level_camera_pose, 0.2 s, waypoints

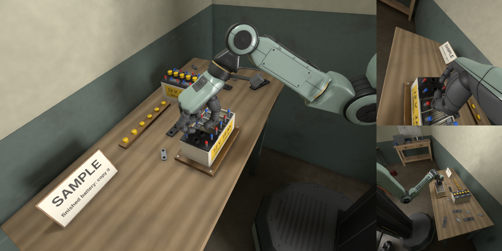R -7 432 419, -2 100 -4, -93 -3 -35, 12, tips 22 34 129, 23 79 130, 8 52 82, -14 49 73. Base. Camera 539, -6 70 71, 100 9 0
R498608355498600496407497465012t500500500i500500500m500500500r500500500 B500500500

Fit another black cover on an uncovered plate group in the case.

R494603360499600496407498463014t499500500i500501500m500500505r500499506
